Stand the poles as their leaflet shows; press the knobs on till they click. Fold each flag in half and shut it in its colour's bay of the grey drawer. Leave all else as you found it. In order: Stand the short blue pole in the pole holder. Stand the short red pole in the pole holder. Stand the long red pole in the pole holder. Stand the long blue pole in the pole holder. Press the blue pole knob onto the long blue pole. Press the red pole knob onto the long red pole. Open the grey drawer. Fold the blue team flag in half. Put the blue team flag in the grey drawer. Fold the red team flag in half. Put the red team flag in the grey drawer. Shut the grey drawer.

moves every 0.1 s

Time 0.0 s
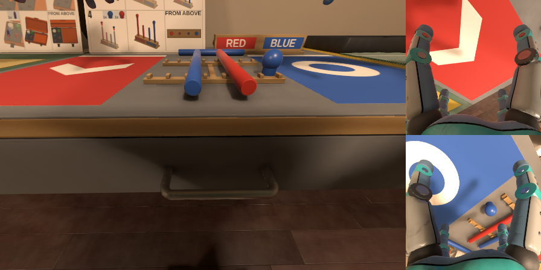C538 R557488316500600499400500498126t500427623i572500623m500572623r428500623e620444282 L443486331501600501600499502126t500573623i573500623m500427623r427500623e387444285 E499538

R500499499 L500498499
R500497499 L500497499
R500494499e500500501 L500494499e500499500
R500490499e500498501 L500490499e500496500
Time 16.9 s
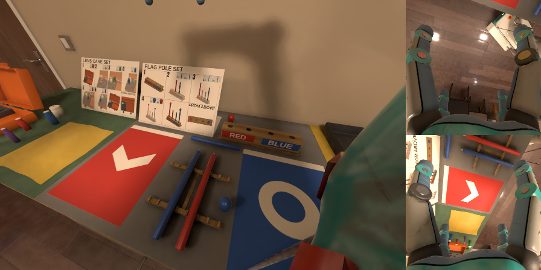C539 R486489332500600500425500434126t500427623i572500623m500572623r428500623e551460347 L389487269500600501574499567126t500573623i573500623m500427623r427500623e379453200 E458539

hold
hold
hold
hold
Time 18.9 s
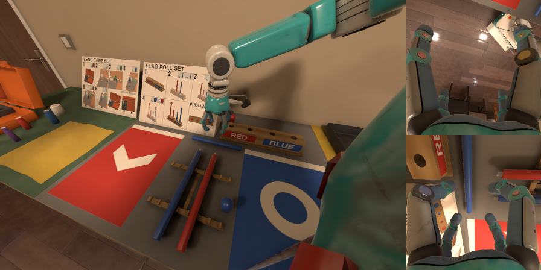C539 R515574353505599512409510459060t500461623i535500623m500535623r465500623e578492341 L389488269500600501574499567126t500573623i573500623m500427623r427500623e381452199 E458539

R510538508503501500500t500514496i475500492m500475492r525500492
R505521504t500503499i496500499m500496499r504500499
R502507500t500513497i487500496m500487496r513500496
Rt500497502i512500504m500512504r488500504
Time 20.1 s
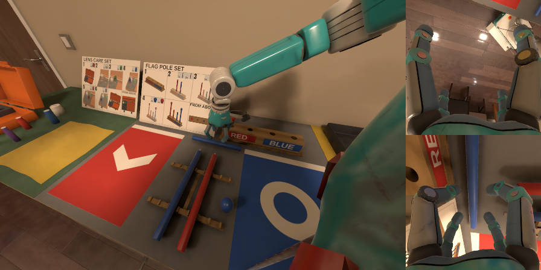C539 R517584356505599514409511460052t500467623i533500623m500533623r467500623e577497339 L389488269500600501574499567126t500573623i573500623m500427623r427500623e381452199 E458539

hold
R503511501501500498500t500502499i496500499m500496499r504500499e494504500
R506523503501499497500t500507498i490500497m500490497r510500497
R504525503t500501500i499500500m500499500r501500500
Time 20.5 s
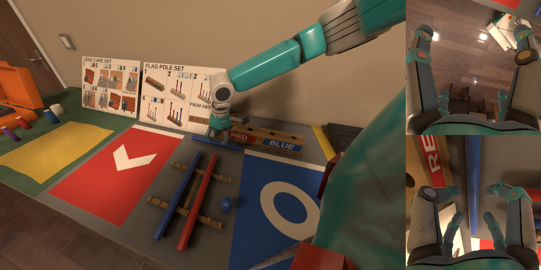C539 R518589357508599515410513459047t500469622i530500622m500530622r470500622e575499339 L389488269500600501574499567126t500573623i573500623m500427623r427500623e381452199 E458539

R503521502t500506499i492500498m500492498r508500498
R502516501t500500501i501500501m500501501r499500501
R502512501t500504500i493500499m500494499r506500499
R501507500t500498501i502500501m500502501r498500501
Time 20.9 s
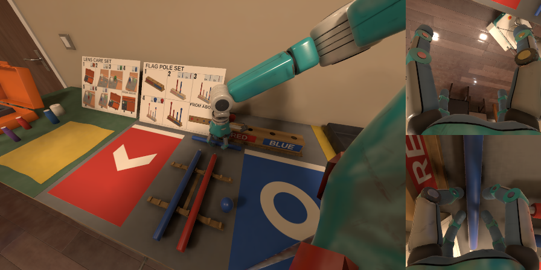C539 R519597357508599515410513459040t500473622i526500622m500526622r474500622e573503337 L389488269500600501574499567126t500573623i573500623m500427623r427500623e381452199 E458539

Rt500499501m500502501r498500501
Ri504500501
R500498500t500504500i498500501m500498501r502500501
Rt500505500m500496501r504500501
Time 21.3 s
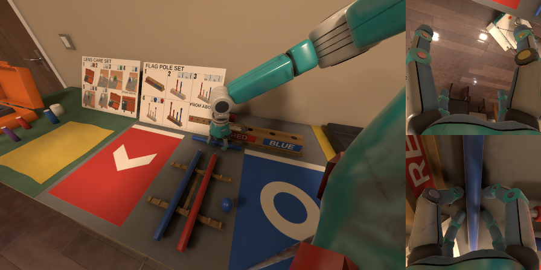C539 R519598358508599515410514459039t500474623i526500623m500526623r473500623e573504337 L389488269500600501574499567126t500573623i573500623m500427623r427500623e381452199 E458539

Rt500505500
Rt500505500i495500500m500495500r505500500
Rt500505500i495500500m500494500r506500500
Rt500505500i495500500m500494500r506500500
Rt500501499i498500499m500497499r503500499
Rt500507496i489500495m500489494r511500494
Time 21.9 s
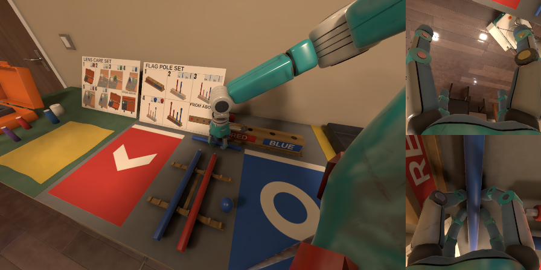C539 R519598358508599515410514459029t500479624i522500624m500522624r479500624e573504337 L389488269500600501574499567126t500573623i573500623m500427623r427500623e381452199 E458539

Rt500514493i480500490m500480489r520500489
Rt500517491i476500487m500475486r524500486
Rm500477487
Rt500515492
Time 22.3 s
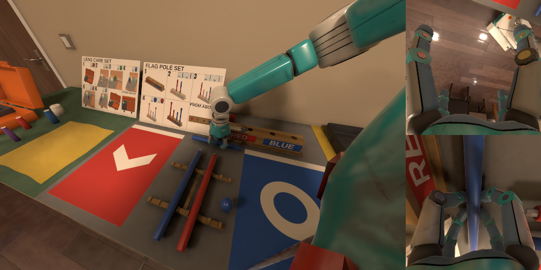C539 R519598358508599515410514459025t500481622i520500622m500519622r481500622e573504337 L389488269500600501574499567126t500573623i573500623m500427623r427500623e381452199 E458539

Rr522500488
hold
hold
R501488499
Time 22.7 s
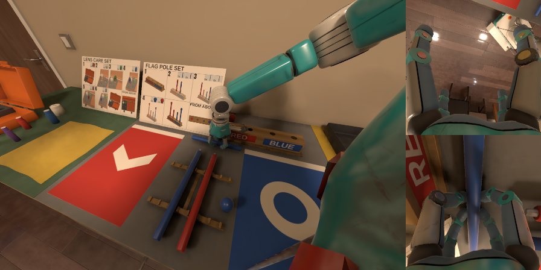C539 R519598358508599515410514459025t500481622i520500622m500519622r481500622e573504337 L389488269500600501574499567126t500573623i573500623m500427623r427500623e381452199 E458539

R500476499499500499500
R497468500492497494500
R494465499484493488500
R492464499479491484500
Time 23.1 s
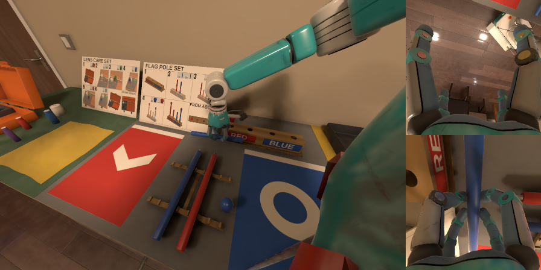C539 R518586357516599504413516453025t500481622i520500622m500519622r481500622e570498340 L389488269500600501574499567126t500573623i573500623m500427623r427500623e380452199 E458539

R491467498476490482500
R491469497476490479500
R493470496479489476500
R497471495487488474500
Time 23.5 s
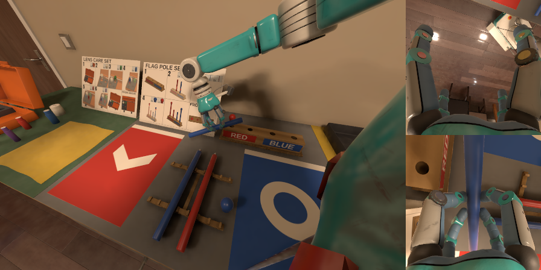C539 R515574356541588479425520437025t500481622i520500622m500519622r481500622e550496341 L389488269500600501574499567126t500573623i573500623m500427623r427500623e381452199 E458539

R503471495497488473500e457491495
R516474495512489476500e482478503
R529477495524490482500e504466510
R544479496526489487500e515458513
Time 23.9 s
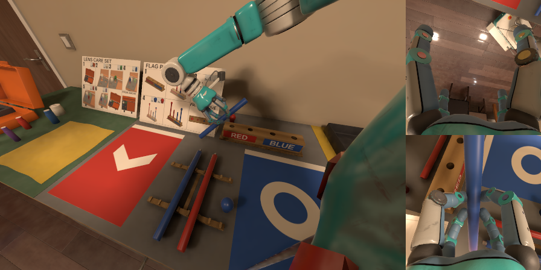C539 R522562354575566496451552430025t500481622i520500622m500519622r481500622e541487342 L389488269500600501574499567126t500573623i573500623m500427623r427500623e381452199 E458539

R554479498521489490500e520457512
R559480501513489490500e524465509
R560481503507488490500e529474506
R560484506501487488500e532482504
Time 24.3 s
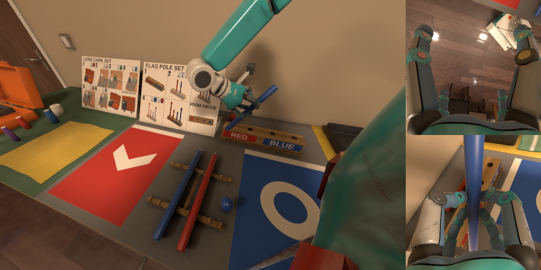C539 R546553356582552524472573437025t500481622i520500622m500519622r481500622e551472346 L389488269500600501574499567126t500573623i573500623m500427623r427500623e381452199 E458539

R559487508497487487500e531488501
R556491509494488487500e529492500
R552496510493489488500e528495499
R545505509493490488500e523507498
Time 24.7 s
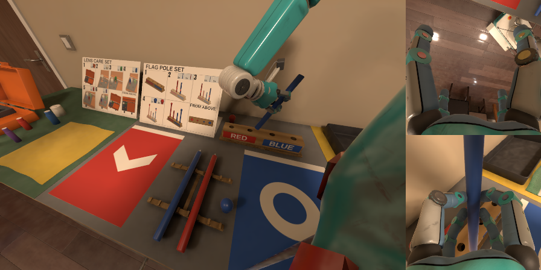C539 R570550360585539536498570429025t500481622i519500622m500519622r481500622e564468346 L389488269500600501574499567126t500573623i573500623m500427623r427500623e380453199 E458539

R534507508495492489500e512509499
R519505505498495493500e503507499
R506501501
R500498499500500500500
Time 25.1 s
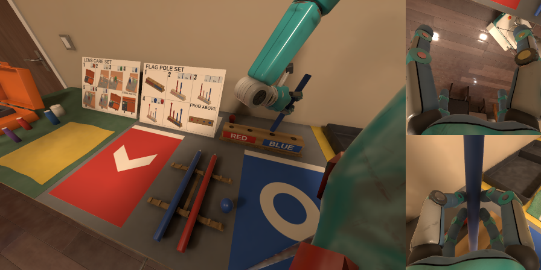C539 R579553362586531541511567426025t500481622i519500622m500519622r481500622e568472346 L389489269500600501574499567126t500573623i573500623m500427623r427500623e381453198 E458539

hold
R501500500
R503506501
R504511501
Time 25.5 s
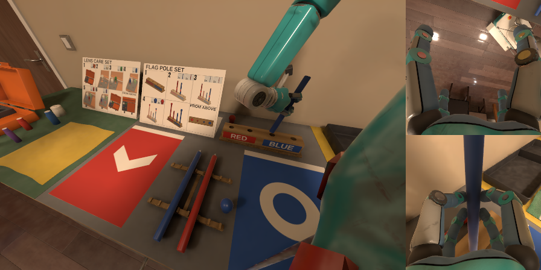C539 R580554362586532541511566426025t500481622i519500622m500519622r481500622e567473346 L389489269500600501574499567126t500573623i573500623m500427623r427500623e380453198 E458539

R505511501500500500500
R505508502
R505505502
R506504502
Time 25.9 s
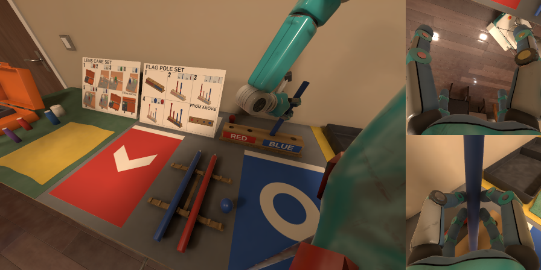C539 R582558363586531541511566426025t500481622i519500622m500519622r481500622e567476346 L389489269500600501574499567126t500573623i573500623m500427623r427500623e380453198 E458539

R506503502
R505502501500500499500
R496500496503500493500
R487499492507500486500
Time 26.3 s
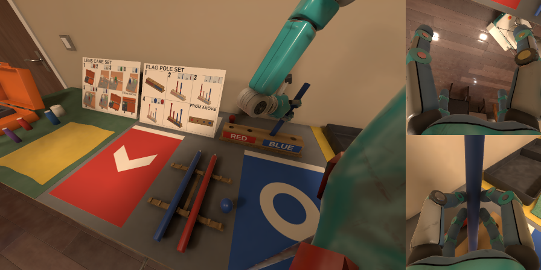C539 R582560364587528541513567427024t500481622i520500622m500519622r481500622e565479346 L389489269500600501574499567126t500573623i573500623m500427623r427500623e380453198 E458539

R483500491508500484500
R483501490507500485500
R485503491506500487500
R487506492505500489500
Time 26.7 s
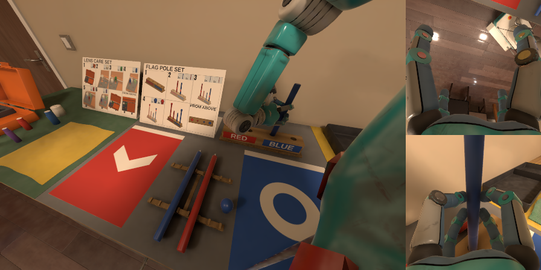C539 R575560360590504543529570434025t500481622i519500622m500519622r481500622e554491343 L389489269500600501574499567126t500573623i573500623m500427623r427500623e380453198 E458539

R493512495503500493500
R498517498
R500518499
R501515499
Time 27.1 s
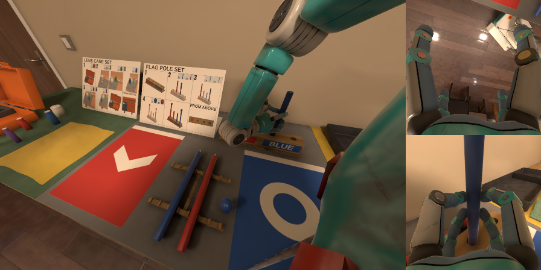C539 R573567359590497543533569436025t500481622i519500622m500519622r481500622e549500339 L389489269500600501574499567126t500573623i573500623m500427623r427500623e380453198 E458539

R501510499
R500506499
R500502500
hold
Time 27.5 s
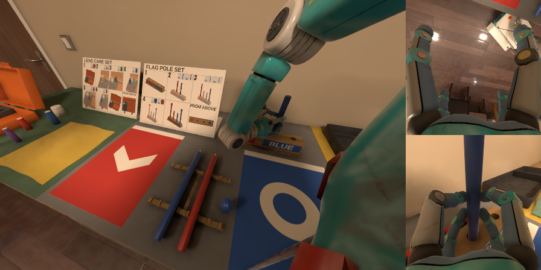C539 R573569359590496543533570436025t500481622i520500622m500519622r481500622e549503338 L389489269500600501574499567126t500573623i573500623m500427623r427500623e381453199 E458539

hold
Rt500511494i483499491m500483492r517499492
Rt500504499i494500498m500494498r506500498
Rt500499500i501500500m500501500r499500500
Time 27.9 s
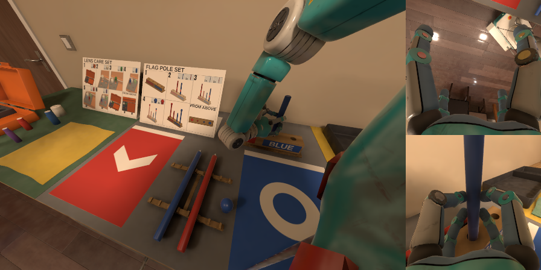C539 R573569359590496543533569436025t500480622i520500622m500520622r481500622e549503338 L389489269500600501574499567126t500573623i573500623m500427623r427500623e381453199 E458539

Rt500498500i502500500m500502500r498500500
R501501499t500498500i502500500m500503500r497500500
hold
hold
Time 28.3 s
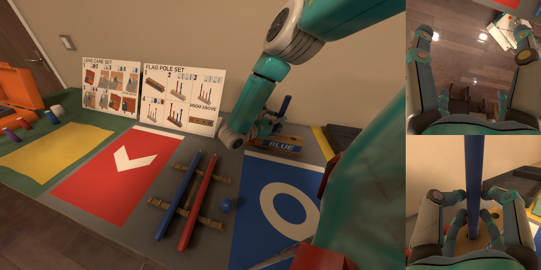C539 R573570359590497543533569436031t500478623i523500623m500523623r478500623e549503338 L389489269500600501574499567126t500573623i573500623m500427623r427500623e380453198 E458539

hold
R498499498t500497500i503500500m500503500r497500500
R483499491t500491500i508500500m500509500r489500500
R469495486500500501500t500491500i509500500r490500500e478500496
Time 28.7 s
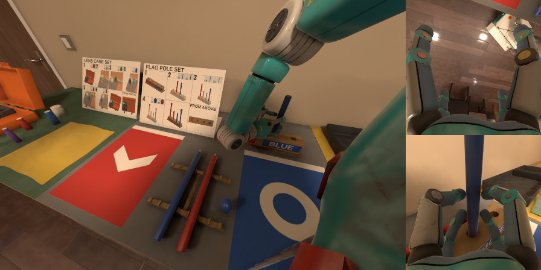C539 R570570358590497543533569436037t500475623i525500623m500525623r475500623e547504337 L389489269500600501574499567126t500573623i573500623m500427623r427500623e380453198 E458539

R467478492500503504500t500493500r493500500e479480505
R475461504498507508500e490460515
R487462517494512515500m500502500e509449520
R496473526491517522500
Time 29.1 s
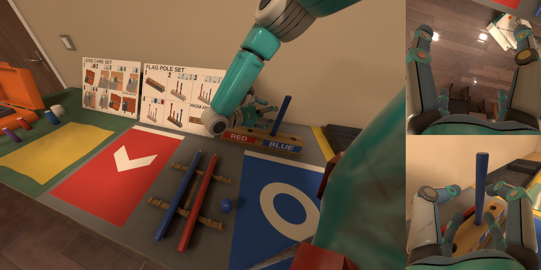C539 R559559359594510534517570430050t500468623i532500623m500532623r468500623e543489342 L389489269500600501574499567126t500573623i573500623m500427623r427500623e381453198 E458539

R501484529490519526500
R504492529491519526500
R507499528492519526500
R510504528493519527500
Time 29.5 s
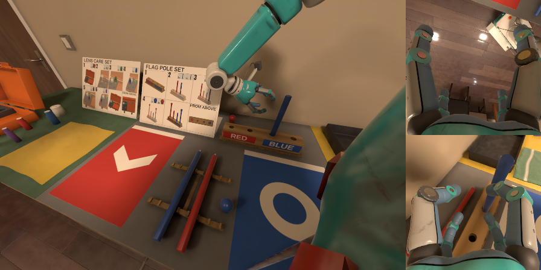C539 R560556370587549503471557423051t500468623i532500623m500533623r468500623e557476346 L389489269500600501574499567126t500573623i573500623m500427623r427500623e381453199 E458539

R513508526495518528500
R516511523496518528500
R519513518499518528500
R522515513502517529500
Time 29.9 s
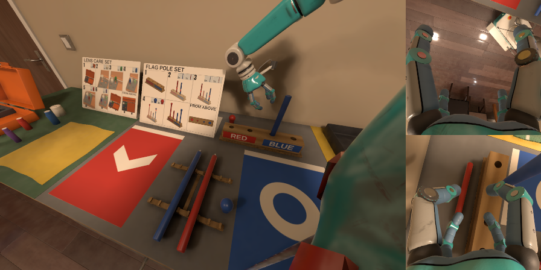C539 R564561379562576481436536432051t500468623i532500623m500533623r468500623e570475345 L389489269500600501574499567126t500573623i573500623m500427623r427500623e380453198 E458539

R524519509505516529500
R525524505507515529500
R525531502508513527500e536506487
R523536500508511524500
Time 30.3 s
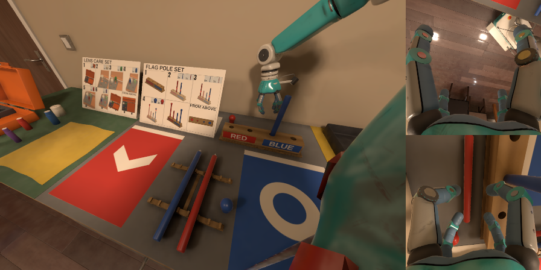C539 R575573383515597479411504454051t500468623i533500623m500533623r468500623e587477341 L389489269500600501574499567126t500573623i573500623m500427623r427500623e380453199 E458539

R518537498506507517500
R513533497504503509500
R506519497
R502506498501500501500
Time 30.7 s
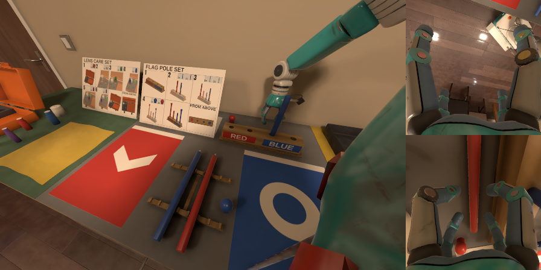C539 R580587382497599485409491460051t500468623i533500623m500533623r468500623e592485337 L389489269500600501574499567126t500573623i573500623m500427623r427500623e380453198 E458539

hold
hold
hold
hold
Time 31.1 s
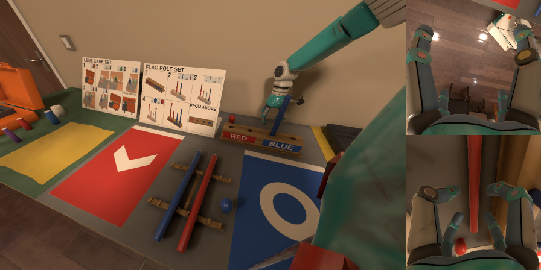C539 R580587382497599486409491460051t500468623i533500623m500533623r468500623e592485337 L389489269500600501574499567126t500573623i573500623m500427623r427500623e380453198 E458539

R500507497499500500500t500502500i497500500m500498500r502500500
R499516495t500506499i490500498m500491498r509500498
R499521495t500501500i499500500m500499500r501500500
R499519497t500507498i491500497m500490497r510500497
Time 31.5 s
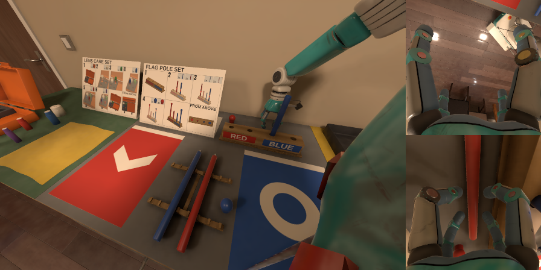C539 R580593381497599485409491460043t500471622i527500622m500528622r472500622e590490337 L389489269500600501574499567126t500573623i573500623m500427623r427500623e380453198 E458539

R500516496t500500501i501500501m500500501r500500501
R499512497t500505499i492500498m500493499r507500499
R500506498t500498501i503500502m500503502r497500502
hold
